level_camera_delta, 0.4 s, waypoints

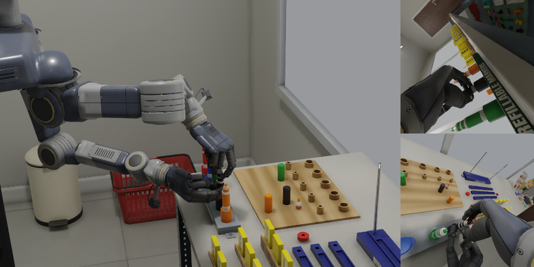R 21 780 1504, 0 100 0, 85 0 -53, 15, tips 14 32 124, 24 63 125, 6 62 125, -10 43 56, -22 42 51. L 17 834 1501, 100 6 8, -8 0 100, 12, tips 15 -32 124, 24 -59 126, 7 -60 126, -10 -43 56, -22 -41 51. Base. Camera 905, -2 41 91, 100 4 0

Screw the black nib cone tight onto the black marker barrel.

R497500497501403500503t501497500i500501500m500502500r500498504l500498504 L500500500500500500488t502481493i498512495m499508497r500500500l500500500 B500500500
